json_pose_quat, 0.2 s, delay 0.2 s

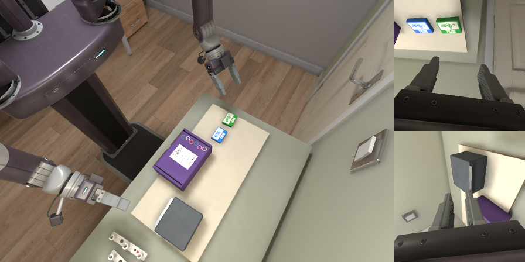R 457 -231 186, 81 21 -54, -53 -13 -84, 24. L 495 317 155, 67 -20 -72, 28 96 0, 70. Base. Camera 681 -163 777, -27 36 -89, 83 55 -3
{"right": {"position": [0.457, -0.231, 0.186], "rotation": [0.379, -0.692, 0.541, -0.291], "gripper": 0.024}, "left": {"position": [0.495, 0.317, 0.155], "rotation": [0.372, 0.132, 0.917, -0.056], "gripper": 0.070}, "base": [0.000, 0.000, 0.000]}

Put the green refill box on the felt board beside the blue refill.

{"left": {"position": [0.483, 0.335, 0.182], "rotation": [0.379, 0.178, 0.905, -0.075]}}
